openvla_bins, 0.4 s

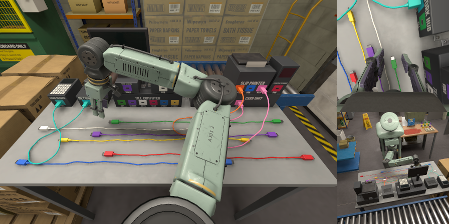R -273 -14 592, -26 64 73, 22 -69 69, 42. Base. Head 0 45. Camera 495, 0 -71 -71

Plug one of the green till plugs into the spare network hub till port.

157 131 126 128 101 100 90 128 128 128 128 128
